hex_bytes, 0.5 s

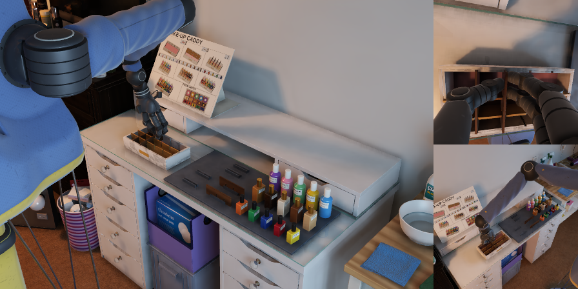R -252 1065 1874, 26 97 -2, 70 -20 -69, 0, tips 0 -13 176, 15 10 178, -15 9 178. Base. Camera 1136, -1 51 86, 100 1 0

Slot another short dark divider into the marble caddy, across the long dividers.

7FA7EC80E74F8BC807FFF8007F080280080F80180080F801800800800
